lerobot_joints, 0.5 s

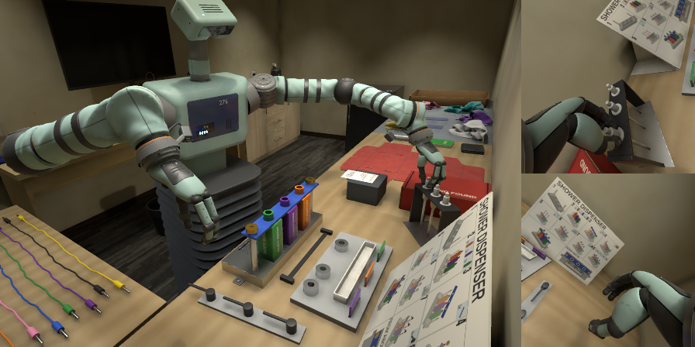R joints 62 76 -35 98 98 -88 57, 566 -332 282, 1 1 -100, 100 8 1, 42, tips 13 12 104, 20 67 105, 5 67 105. L joints 71 67 -66 73 96 -55 27, 642 347 153, 0 0 -100, -98 21 0, 8, tips 13 -28 105, 20 -49 106, 5 -49 106. Torso joints 255. Base. Camera 943 -502 544, -72 57 -40, 64 76 -6
{"right_j1.pos": 62.3, "right_j2.pos": 75.6, "right_j3.pos": -35.4, "right_j4.pos": 98.4, "right_j5.pos": 97.8, "right_j6.pos": -87.8, "right_j7.pos": 56.8, "right_grip.pos": 53, "right_thumb_x.pos": 12.6, "right_thumb_y.pos": 11.8, "right_thumb_z.pos": 104.3, "right_index_x.pos": 19.9, "right_index_y.pos": 66.8, "right_index_z.pos": 105.0, "right_middle_x.pos": 5.2, "right_middle_y.pos": 67.0, "right_middle_z.pos": 105.1, "left_j1.pos": 71.2, "left_j2.pos": 66.7, "left_j3.pos": -65.8, "left_j4.pos": 73.3, "left_j5.pos": 96.2, "left_j6.pos": -54.7, "left_j7.pos": 27.1, "left_grip.pos": 11, "left_thumb_x.pos": 12.6, "left_thumb_y.pos": -27.8, "left_thumb_z.pos": 104.7, "left_index_x.pos": 20.2, "left_index_y.pos": -48.7, "left_index_z.pos": 105.7, "left_middle_x.pos": 5.3, "left_middle_y.pos": -49.0, "left_middle_z.pos": 105.8, "t1.pos": 254.8, "forward.pos": 0.0, "left.pos": 0.0, "turn_left.pos": 0.0}

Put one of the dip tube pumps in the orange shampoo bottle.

{"right_j1.pos": 62.2, "right_j2.pos": 75.7, "right_j3.pos": -35.4, "right_j4.pos": 98.4, "right_j5.pos": 97.8, "right_j6.pos": -87.8, "right_j7.pos": 56.8, "right_grip.pos": 53, "right_thumb_x.pos": 12.8, "right_thumb_y.pos": 11.2, "right_thumb_z.pos": 104.3, "right_index_x.pos": 19.9, "right_index_y.pos": 66.7, "right_index_z.pos": 105.0, "right_middle_x.pos": 5.2, "right_middle_y.pos": 67.0, "right_middle_z.pos": 105.1, "left_j1.pos": 74.1, "left_j2.pos": 68.3, "left_j3.pos": -64.8, "left_j4.pos": 74.2, "left_j5.pos": 99.1, "left_j6.pos": -59.3, "left_j7.pos": 28.1, "left_grip.pos": 0, "left_thumb_x.pos": 13.7, "left_thumb_y.pos": -41.7, "left_thumb_z.pos": 100.4, "left_index_x.pos": 19.2, "left_index_y.pos": -43.7, "left_index_z.pos": 103.7, "left_middle_x.pos": 5.3, "left_middle_y.pos": -41.0, "left_middle_z.pos": 102.8, "t1.pos": 254.8, "forward.pos": -0.1, "left.pos": 0.0, "turn_left.pos": 0.0}
